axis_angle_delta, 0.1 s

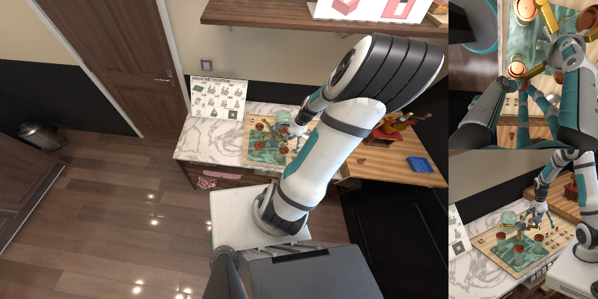R 441 -241 1096, 5 1 -100, 48 -88 1, 4, tips 0 -9 146, 89 -29 145, 6 8 147, -6 8 147, -89 -29 145. Base. Camera 8 177 1792, 50 -6 -86, -13 -99 0

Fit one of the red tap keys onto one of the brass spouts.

position: 0.1 0.0 -0.4; gripper: 0.0; thumb: 0.0 1.6 -1.1; index: 0.0 0.0 0.0; middle: -0.9 -1.1 -0.8; ring: 0.9 -1.3 -1.0; little: 0.0 0.0 0.0
base: 0.0 0.0 0.0
